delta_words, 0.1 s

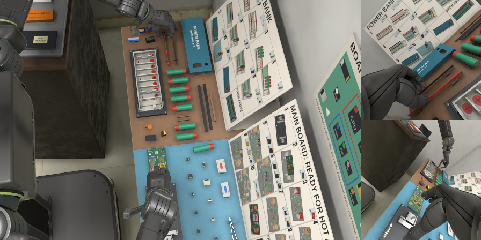R -58 1205 312, 0 100 0, -7 0 100, 81, tips 13 -10 103, 18 89 104, 3 90 105, -11 90 102, -24 88 86. L -36 1240 856, 6 100 1, -99 6 -13, 14, tips 13 -26 104, 20 -53 105, 5 -53 105, -9 -34 56, -18 -33 50. Base. Camera 2140, 1 92 40, 100 -1 0

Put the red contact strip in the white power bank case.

R right 0i500500500 L right 1 down 9 away 3 tipaway 0 open 1t500500500i500500500m500501500r500500500l500500500 B500500500
